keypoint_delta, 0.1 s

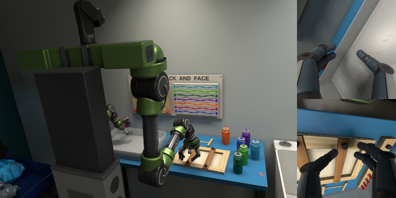R 157 749 1151, -19 96 22, -96 -22 17, 38, tips 0 -28 144, 12 32 147, -12 24 146. L -207 718 1555, 52 64 56, 14 59 -80, 46, tips 0 32 145, 12 -31 147, -12 -31 147. Base. Camera 805, -3 30 95, 100 10 0

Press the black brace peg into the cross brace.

R475494509529502485504513461t500494501i500501499m500508501 L500500500500503497499498504t500500500i500500499m500500499 B500500500
